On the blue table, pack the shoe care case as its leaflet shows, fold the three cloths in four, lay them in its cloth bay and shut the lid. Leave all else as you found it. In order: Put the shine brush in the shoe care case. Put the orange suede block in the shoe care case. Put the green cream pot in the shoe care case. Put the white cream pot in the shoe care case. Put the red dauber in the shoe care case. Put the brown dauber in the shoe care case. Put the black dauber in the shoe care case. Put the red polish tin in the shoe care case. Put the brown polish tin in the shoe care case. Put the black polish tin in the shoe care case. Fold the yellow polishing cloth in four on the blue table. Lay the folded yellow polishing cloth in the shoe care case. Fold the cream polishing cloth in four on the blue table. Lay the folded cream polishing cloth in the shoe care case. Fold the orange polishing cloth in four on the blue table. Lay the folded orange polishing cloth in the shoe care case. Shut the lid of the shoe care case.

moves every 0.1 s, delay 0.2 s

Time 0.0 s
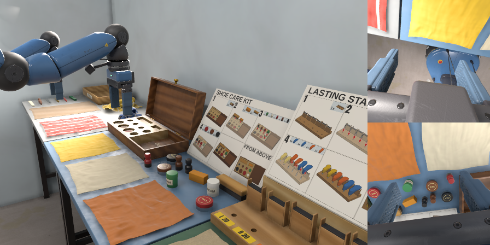C518 R447572501500600500446500584094e389531449 L363580584500600500554500416094e312545527

hold
B501500500
B505500500
L500500500 B511500500
B516500500
B521500500
B525500500
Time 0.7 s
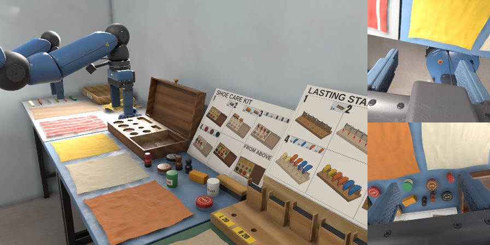C518 R448572502500600500446500584094e391531450 L364580585500600500554500416094e314545529

B528500500
B529500500
B530500500
B531500500
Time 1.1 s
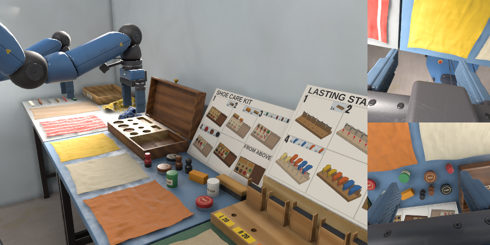C518 R458572508500600500446500584094e400531456 L373580591500600500554500416094e323545534

B531500501
B529500501
B526500500
B523500500
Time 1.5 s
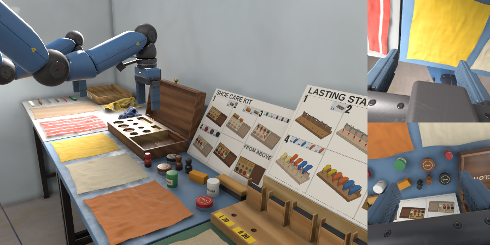C518 R469572515500600500446500584094e412531463 L385580599500600500554500416094e334545542

B520500500
B516500500
B510500500
B505500500
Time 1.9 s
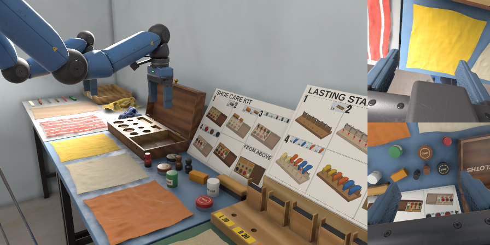C518 R478572522500600500446500584094e421531469 L394580605500600500554500416094e343545547

hold
hold
hold
hold
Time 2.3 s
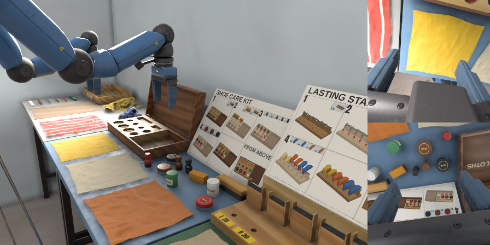C518 R481572523500600500446500584094e423531470 L396580606500600500554500416094e346545549

hold
hold
B501500503
B503501511
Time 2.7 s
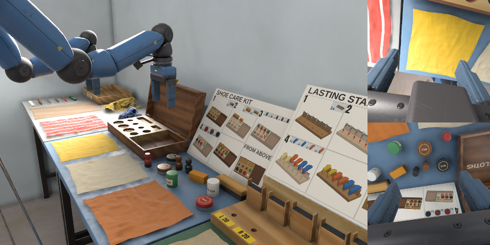C518 R480572523500600500446500584094e423531470 L396580606500600500554500416094e345545549

B505501523
B508502534
B511503544
B513504553
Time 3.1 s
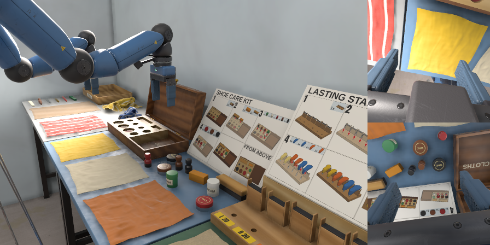C518 R479572528500600500443499582094e424531474 L392580609500600500557500418094e343545550

B515504561
B516505568
B517505572
B518505575
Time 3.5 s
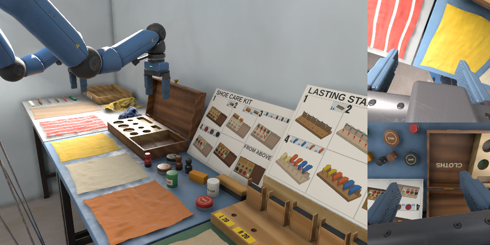C518 R471572555500600500431500572094e425531493 L372580621500600500569500428094e333545555

B518505577
B518506577
B518506574
B517505570
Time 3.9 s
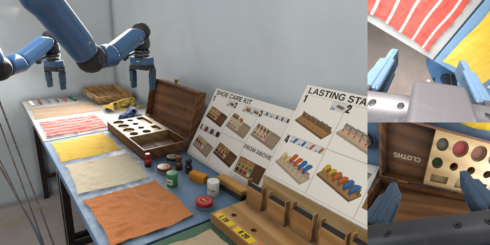C518 R452572591500600500416500554094e421531519 L340580632500600500584500446094e318545559

B515504566
B514504559
B512503550
B510503541
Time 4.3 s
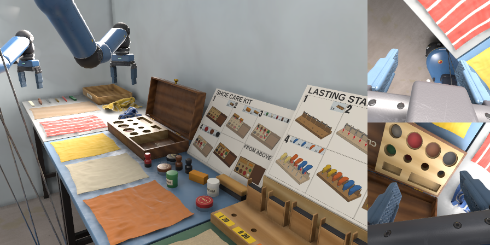C518 R426572620500600500406500535094e411531543 L308580636500600500594500465094e302545560

B507502531
B505501519
B502500508
hold
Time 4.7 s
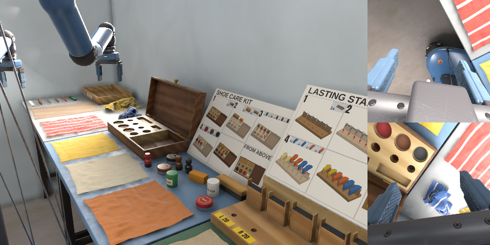C518 R408572635500600500403500522094e403531557 L289580635500600500597500478094e293545559

hold
R500501499 L500501499
R500506500e500507500 L500507500e500507500
R499514501e500515500 L499515500e500515500
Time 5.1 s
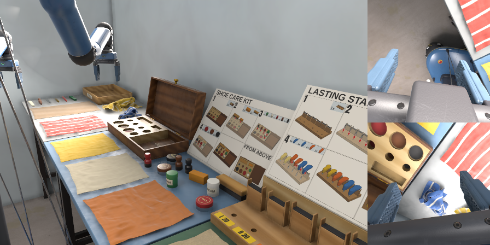C518 R406572636500600500402500521094e403531558 L287580634500600500598500479094e292545558

R499521501e500520500 L499521500e500520500
R500526500e500521499 L500525501e500521499
R501524499e500521499 L501523500e500521499
R501520499e500520500 L501520499e500521500
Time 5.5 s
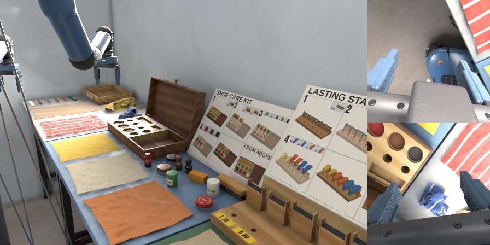C518 R406578636500600500402500521094e403536558 L287586634500600500598500479094e292551558

R500519500e500520500 L500520499e500520500
R499520500e500520500 L499520500e500520500
R499518500e500520500 L499518500e500520500
R500518500e500520500 L500518500e500520500
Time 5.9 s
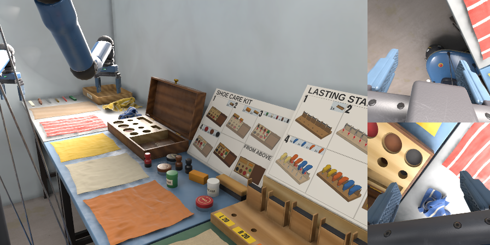C518 R406588636500600500402500521094e403546558 L287596634500600500598500479094e292560558

R500516500e500519501 L500516500e500520501
R501509500e500515501 L501509500e500515502
hold
R500499499
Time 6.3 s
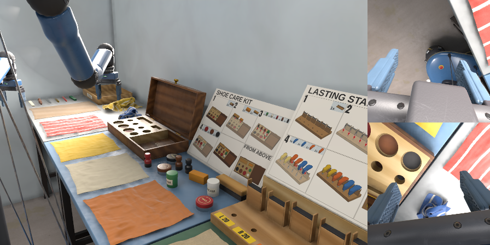C518 R406597636500600500402500521094e403554558 L287605635500600500598500479094e292569558

hold
hold
hold
R505502492500506500500
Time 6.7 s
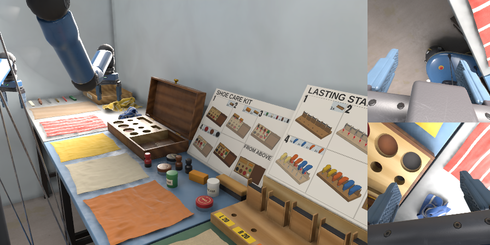C518 R406597636500600500402500521094e403556558 L287605635500600500598500479094e292570558

R510503484500513500500
R512503481500515500500 L500500499
R511503481500515500500
R511504481500515500500
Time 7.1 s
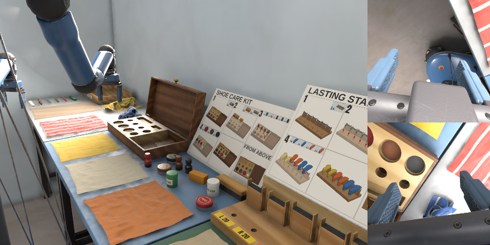C518 R408598632500600500405500530094e403559555 L287605635500600500598500479094e292570558

R511504482500515500500
R511503482499515500500
R511503482499515500500
R511504481500515499500
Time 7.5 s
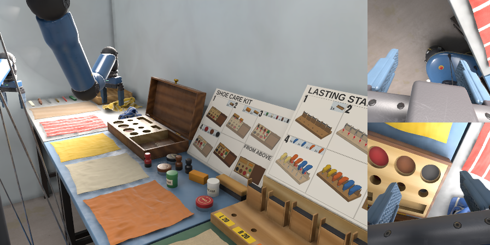C518 R413599624500600501414499551094e405564548 L287605634500600500598500479094e292570558

R510504483500514499500
R507502490500509500500
hold
R500500500
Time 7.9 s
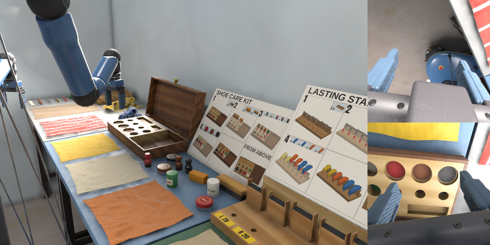C518 R418601616500600500428500569094e406567541 L287605635500600500598500479094e292570558

hold
hold
hold
hold
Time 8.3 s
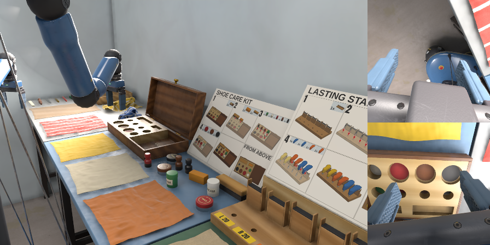C518 R418601616500600500430500571094e407568541 L287605635500600500598500479094e292570558

R499499500
hold
hold
hold
R506502493500505500500
